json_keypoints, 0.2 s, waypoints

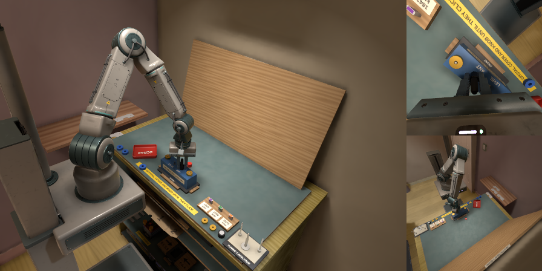R 414 -35 912, 0 1 -100, -77 63 1, 19. Base. Camera -179 -739 1700, 59 58 -56, 73 -68 7
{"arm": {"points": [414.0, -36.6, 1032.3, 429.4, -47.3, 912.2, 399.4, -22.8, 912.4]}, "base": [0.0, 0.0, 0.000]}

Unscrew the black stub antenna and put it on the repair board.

{"arm": {"points": [413.5, -36.6, 1032.2, 424.4, -36.7, 912.2, 404.7, -33.4, 912.1]}}
